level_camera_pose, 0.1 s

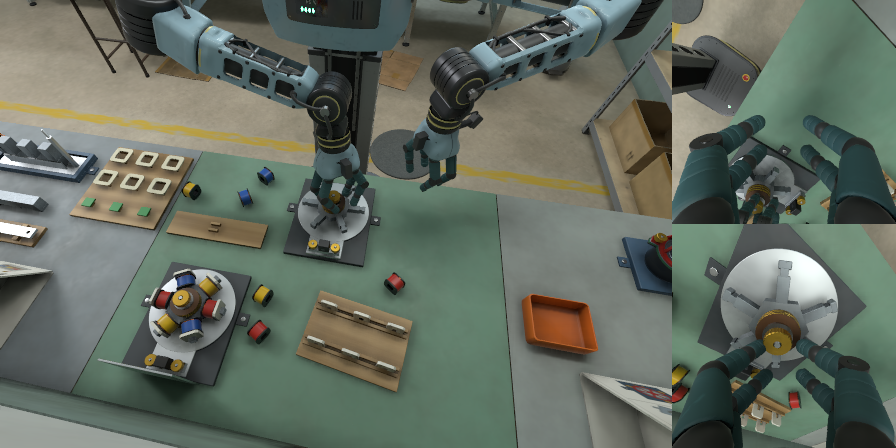R 12 565 413, 9 98 -20, 89 1 45, 30, tips 18 -25 132, 19 20 131, -19 21 131, -19 -21 131. L 188 532 456, 0 100 0, 42 0 -91, 38, tips 19 27 131, 19 -27 131, -19 -27 131, -19 27 131. Base. Camera 647, 0 85 53, 100 0 0
R503641353509598480589501545030t500500500i500500500m500500500r500500500 L547633364500600500542500409038t500500500i500500500m500500500r500500500 B500500500

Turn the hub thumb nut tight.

R498641358510598480589500545024t501505498 L547633365500600500542500409039
